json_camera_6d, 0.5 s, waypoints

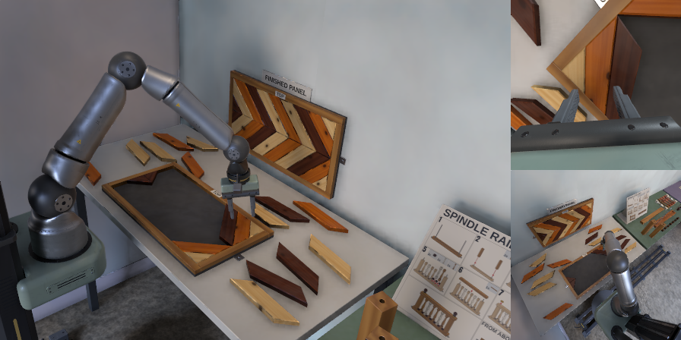R -40 133 1463, 7 87 49, -99 10 -4, 53. Base. Camera 888, 6 -87 -49
{"arm": {"position": [-0.040, 0.133, 1.463], "rotation": [0.090, 0.489, -0.868, -0.994, 0.103, -0.045], "gripper": 0.053}, "base": [0.000, 0.000, 0.000]}

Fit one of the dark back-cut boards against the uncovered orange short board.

{"arm": {"position": [0.093, 0.219, 1.357], "rotation": [0.559, 0.437, -0.705, -0.827, 0.229, -0.513], "gripper": 0.053}, "base": [0.000, 0.000, 0.000]}
